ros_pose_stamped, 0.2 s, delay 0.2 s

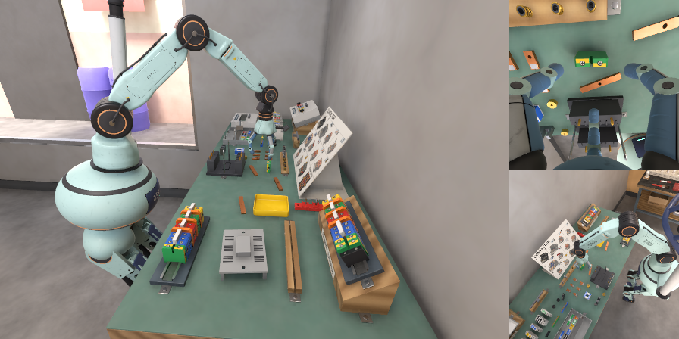R 506 168 914, 0 0 -100, -68 -74 0, 90, tips 0 -53 147, 46 26 147, -46 26 146. Base. Camera 369 -856 1328, 8 90 -44, 100 -8 1
pose: {position: {x: 0.5065, y: 0.1677, z: 0.9140}, orientation: {x: -0.931, y: 0.364, z: 0.001, w: 0.000}}
gripper: {position: 0.0900}
thumb: {thumb_x: 0.0000, thumb_y: -0.0534, thumb_z: 0.1467}
index: {index_x: 0.0458, index_y: 0.0263, index_z: 0.1468}
middle: {middle_x: -0.0459, middle_y: 0.0262, middle_z: 0.1464}
base: {forward: 0.0000, left: 0.0000, turn_left: 0.000}

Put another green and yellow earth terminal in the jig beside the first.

pose: {position: {x: 0.5068, y: 0.1699, z: 0.9113}, orientation: {x: -0.930, y: 0.368, z: 0.002, w: 0.003}}
gripper: {position: 0.0905}
index: {index_x: 0.0452, index_y: 0.0264, index_z: 0.1468}
middle: {middle_x: -0.0454, middle_y: 0.0258, middle_z: 0.1468}
base: {forward: -0.0001, left: 0.0000, turn_left: 0.000}
